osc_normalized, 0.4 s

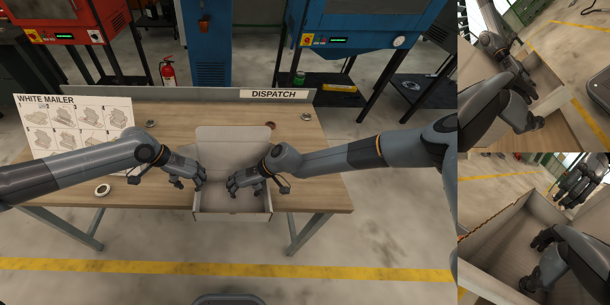R 477 -57 818, 1 1 -100, 2 100 1, 65, tips 17 5 123, 27 85 125, 6 88 124, -16 88 121. L 457 128 903, 2 -1 -100, 0 100 -1, 35, tips 17 -21 123, 26 -73 125, 6 -73 125, -15 -73 121. Base. Head 0 50. Camera 123 0 1466, 65 0 -76, 0 -100 0

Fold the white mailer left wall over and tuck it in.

[0.000, 0.000, 0.000, 0.000, 0.000, 0.000, -0.34, 0.000, 0.000, 0.000, 0.000, 0.000, 0.000, 0.000, 0.000, 0.000, 0.000, 0.000, 0.000, 0.003, 0.015, -0.146, 0.000, 0.000, 0.000, 0.25, 0.000, 0.000, 0.000, 0.000, 0.000, 0.000, 0.000, 0.000, 0.000, 0.000, 0.000, 0.000, 0.000, 0.000, 0.000, 0.000, 0.000]
